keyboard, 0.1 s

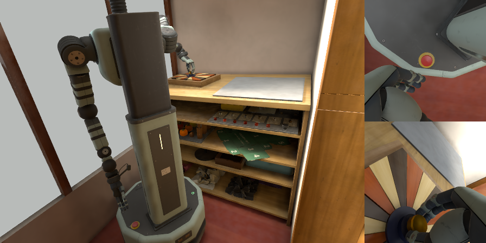R 37 263 1505, 2 100 0, 70 -2 -71, 21, tips 13 22 104, 20 56 105, 5 56 106, -8 36 47. L -355 725 717, 49 39 -78, 21 -92 -32, 81, tips 13 10 103, 18 -89 104, 3 -90 105, -11 -90 102. Base. Camera 1144, -4 40 91, 99 10 0

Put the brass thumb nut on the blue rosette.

R> e11 x15 thumb -1 -1 0
